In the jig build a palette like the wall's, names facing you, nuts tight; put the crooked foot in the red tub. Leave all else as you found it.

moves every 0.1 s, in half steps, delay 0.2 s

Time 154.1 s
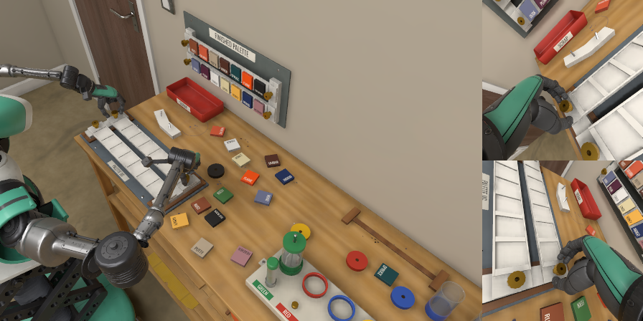C547 R453747460500600500476501597035t515522624i524572626m506571625r490540566l479539559e436695360 L375746543501600499429500429035t514478625i524428625m506428625r490460566l479461560e273693534

R500500500500378502500 L500500500502378502500e620456500
R500500502500378500500 L500498500500376502500e622464492
R500500500500378498500 L500498498500376502500e614476486
R500500500500378498500 L500500496500378502500e608474476
R500500500498378498500t500502500i500498500m501499500 L500500496500378504500t501497500i500501500m500501500e597466466
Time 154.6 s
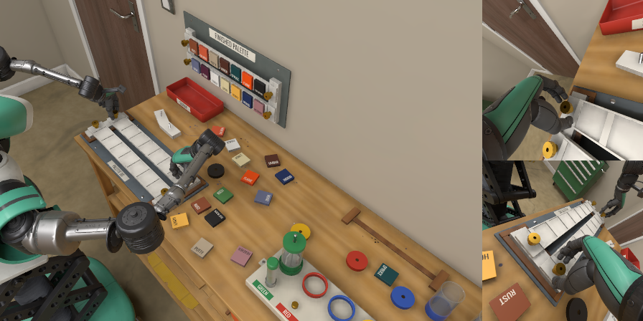C547 R453747460500600501404500527035t515522624i524572626m506571625r490540566l479539559e440696387 L375746543502600500527500404035t514478625i524428625m506428625r490460566l479461560e301684534

R500500500498380498500t500506500i500494500m501495500e477474590 L500496498500380502500t501494500i500507500m500507500e583470467
R500500498498384498500e469446575 L500496498498384502500i500505500m500510500e571482467
R500496498498416498500t500505500i500494500m500495500e473444548 L500496498500416500500t500495500i500505500m500505500
R500496496496460498500t500505500i500495500m500495500 L500496498500462500500t500499500i500503500
Rt500501500i500499500m499500500 L500498498500492500500t501489497i499505499m500503498r500500499l500500499
